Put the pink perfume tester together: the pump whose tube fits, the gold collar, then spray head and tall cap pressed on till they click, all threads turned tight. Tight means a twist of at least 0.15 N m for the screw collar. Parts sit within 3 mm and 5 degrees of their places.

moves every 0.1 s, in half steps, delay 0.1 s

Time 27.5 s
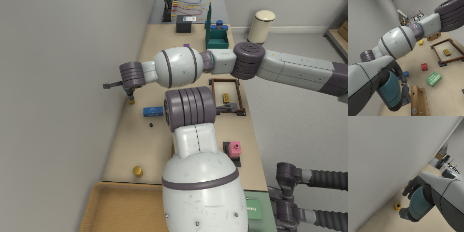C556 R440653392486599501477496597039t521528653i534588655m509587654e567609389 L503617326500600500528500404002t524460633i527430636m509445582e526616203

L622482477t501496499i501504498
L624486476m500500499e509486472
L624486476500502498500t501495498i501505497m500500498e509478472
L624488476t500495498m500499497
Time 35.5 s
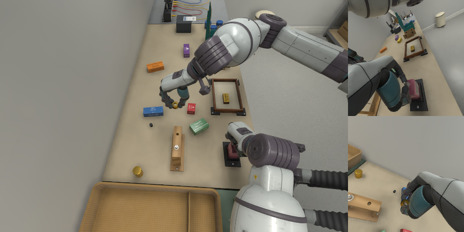C556 R496629355500600500404500529016t521538654i534572655m509576654e597603429 L551652317501600500526500404003t524460633i528430635m509445579e537633185

L500486500t500507501i499495500m500500501
L500470500i499491500m500501506
L493442497t501503500i499492500m500500507e489464506
R502500500500498500500 L479426494i499495500m500500507e489454504
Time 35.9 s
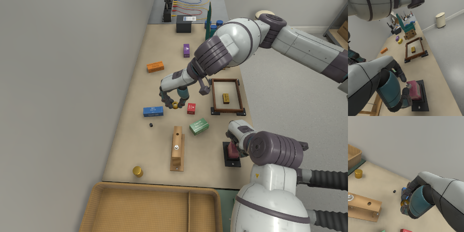C556 R496629355500600500404500529016t521538654i534572655m509576654e597603429 L551647317501600500526500404012t524466633i527423635m509445583e536631185

R509500494500494500500 L442436480t500498500m500500507
R520498486500490500500 L406460463m500501506
R540496471498480498500 L386480453t500499500m500500505
R558494459496470499500 L382488451
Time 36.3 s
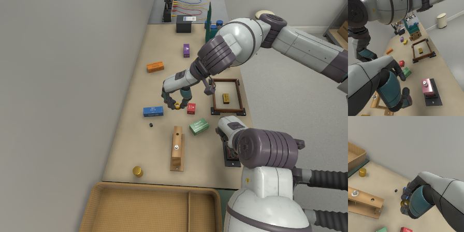C556 R498629354500600500403500525016t521538654i534572655m509576654e598604430 L540636313501600500526500403012t524465633i526420635m509446590e536624182

R579494452494462499500 L384490453
R592494443491456497500 L385488455e512492478
R597494438491452497500 L385490455498500502500e507490484
R599492436492452499500 L383490455e501492496
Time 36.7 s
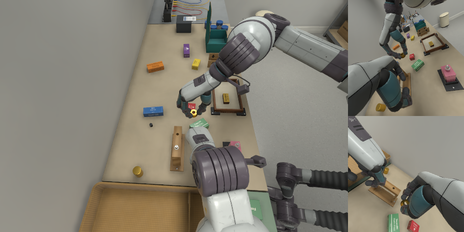C556 R516628342501600496400501495016t521538654i534572655m509576654e604606435 L511633301501600500526500403012t524465633i526420635m509445593e540624175

R599492438492452499500 L382490453e498496502
R599492436489452498500 L387490455e495496507
R597496437489450498500 L395492459e492494512
R595500439490452500500 L409494465
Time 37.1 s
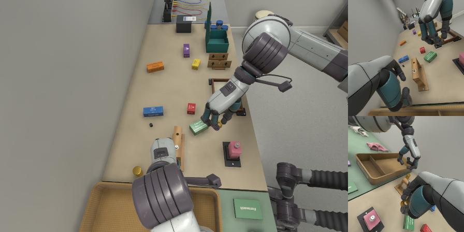C556 R537626328503600492408499460016t521538654i534572655m509576654e610609439 L487631291501600500526500403012t524465633i526420635m509445593e540622175

R581512449490456500500 L435494475
R562524461492464499500 L461496484
R537530477494476499500 L483498495499500504500
R517528491496486499500 L494498499
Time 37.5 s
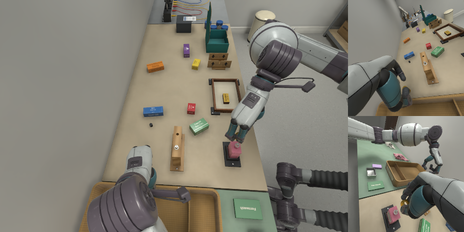C556 R553629317505599488424495435016t521538654i534572655m509576654e612615440 L474630286501600500526500403012t524465633i526420635m509445593e538622178

R504518499 L500500500
hold
hold
hold
Rt502511497
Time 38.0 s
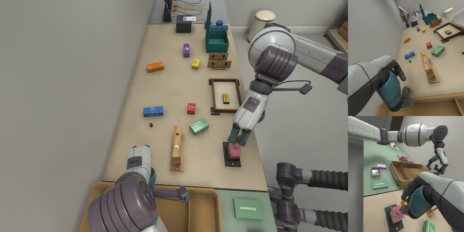C556 R554632317506599487427495432016t521538654i534572655m509576654e613619441 L474629286500600500526500403012t524465633i526420635m509445593e538622178

hold
hold
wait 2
L502498500
hold
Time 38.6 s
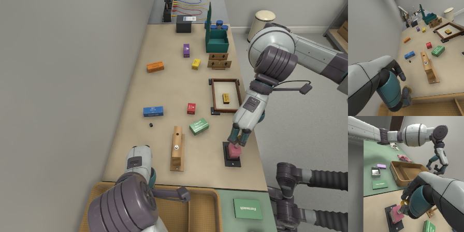C556 R554632317506599487426495432016t521538653i534572655m509576654e613619441 L474630286500600500526500403012t524465633i526420635m509445593e538622178

hold
hold
R500512500
R500528502
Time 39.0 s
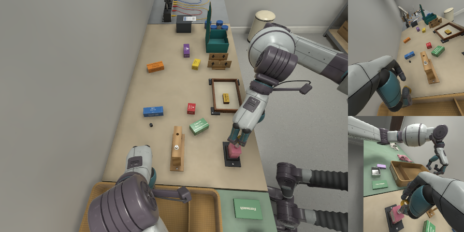C556 R554632317506599487426495432016t521538653i534572655m509576654e613619441 L474629286500600500526500403012t524465633i526420635m509445593e538622178

R501544504
R503552504e517524507
R502546502
R502532500
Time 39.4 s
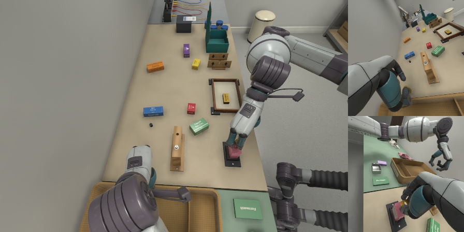C556 R554642318506599487426495432016t521538653i534572655m509576654e616623442 L474629286500600500526500403012t524465633i526420635m509445593e538622178

R500524500
R500518500
R500512500
hold
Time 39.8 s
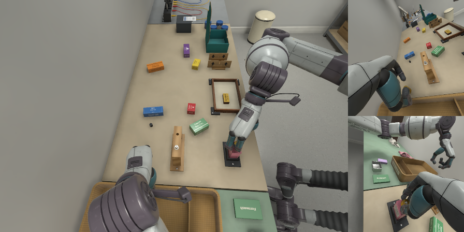C556 R554646317506599486426495432016t522538653i534572655m509576654e617626442 L475629286500600500526500403012t524465633i526420635m509445593e538621178

R498510500
hold
R500508500
R500500500
R498494500
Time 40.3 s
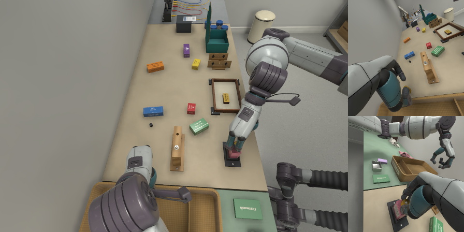C556 R554646317506599487426495432016t522538653i534572655m509576654e617626442 L475629286500600500526500403012t524465633i526420635m509445593e538622178

R500492500
hold
R502498500
R500504500
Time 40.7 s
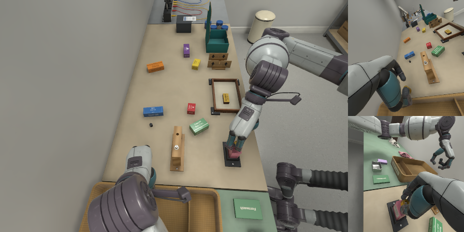C556 R554645317506599487426495432016t522538653i534572655m509576654e617625442 L474629286500600500526500403012t524465633i526420635m509445593e538622178

R500510500
R500514500
hold
hold
